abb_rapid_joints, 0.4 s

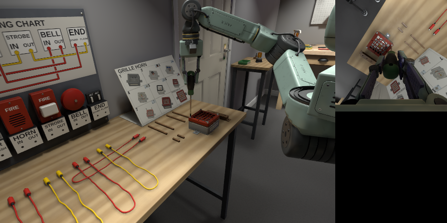R joints 57 112 -64 96 -63 112 -92, 669 -27 235, 0 1 -100, 62 78 0, 31. Torso joints 614. Base. Camera 131 483 449, 73 -52 -44, -60 -80 -6
MoveAbsJ [56.9,112.0,-63.6,95.8,-63.1,111.7,-92.0], vmax, fine, tool0;
g_MoveTo 30.9;
Set_torso [614.5];
Set_base [0.0,0.0,0.0];

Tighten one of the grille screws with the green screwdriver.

MoveAbsJ [57.8,113.3,-65.2,96.4,-62.5,109.8,-105.8], vmax, fine, tool0;
g_MoveTo 21.8;
